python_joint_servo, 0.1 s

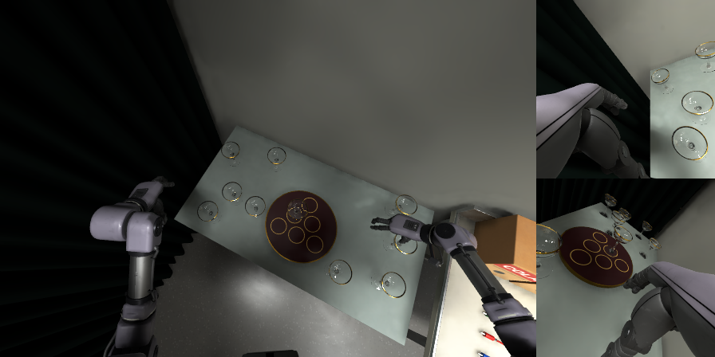R joints -23 52 90 91 -50 -76, 293 -473 168, 0 0 -100, 59 81 0, 96, tips 15 -12 123, 26 103 125, 5 106 126, -11 40 66, -27 38 59. L joints -9 16 127 11 -80 9, 418 320 338, 0 0 -100, -100 0 0, 96, tips 15 12 123, 26 -105 124, 5 -106 125, -11 -40 66, -27 -37 60. Torso joints 698. Base. Head -3 69. Camera 216 -3 1011, 36 -2 -93, -5 -100 0
right.servo_j([-0.407, 0.903, 1.570, 1.592, -0.872, -1.319])
right.gripper.move(0.096)
right.move_thumb(0.015, -0.012, 0.123)
right.move_index(0.026, 0.103, 0.125)
right.move_middle(0.005, 0.106, 0.126)
right.move_ring(-0.011, 0.040, 0.066)
right.move_little(-0.027, 0.038, 0.059)
left.servo_j([-0.152, 0.273, 2.212, 0.190, -1.399, 0.164])
left.gripper.move(0.096)
left.move_thumb(0.015, 0.012, 0.123)
left.move_index(0.026, -0.105, 0.124)
left.move_middle(0.005, -0.106, 0.125)
left.move_ring(-0.011, -0.040, 0.066)
left.move_little(-0.027, -0.037, 0.060)
torso.move(0.698)
base.move(0.000, 0.000, 0.000)
head.move(-0.054, 1.199)

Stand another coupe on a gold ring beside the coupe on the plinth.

right.servo_j([-0.387, 0.958, 1.395, 1.772, -0.909, -1.517])
right.move_index(0.026, 0.105, 0.124)
right.move_middle(0.005, 0.107, 0.126)
right.move_little(-0.027, 0.037, 0.060)
left.servo_j([-0.152, 0.272, 2.212, 0.188, -1.399, 0.163])
head.move(-0.055, 1.199)
